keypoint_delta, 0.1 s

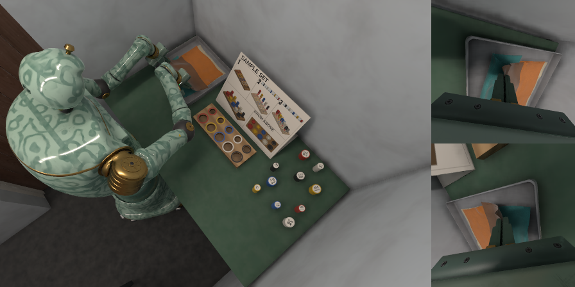R -151 1099 711, 38 89 26, -72 46 -53, 2. L -269 1099 865, 36 89 28, 72 -46 52, 2. Base. Camera 1164, -1 94 34, 100 1 0

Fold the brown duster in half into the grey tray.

R496507497489507491495502495 L495507497489507492495502497 B500500500
